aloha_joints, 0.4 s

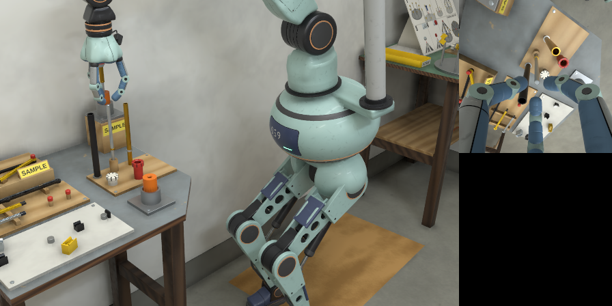R joints 1 29 74 0 67 -106, 559 -7 211, -1 0 -100, -26 97 0, 25, tips 0 -20 147, 18 10 147, -18 10 147. Torso joints 196. Camera 934 1225 669, -45 -78 -44, -86 50 0
[0.012, 0.501, 1.299, -0.001, 1.164, -1.842, 0.18, 0.000, -0.020, 0.147, 0.018, 0.010, 0.147, -0.018, 0.010, 0.147, 0.196]

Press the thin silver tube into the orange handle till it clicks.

[0.008, 0.557, 1.371, -0.002, 1.037, -1.839, 0.18, 0.000, -0.020, 0.147, 0.018, 0.011, 0.147, -0.018, 0.010, 0.147, 0.196]
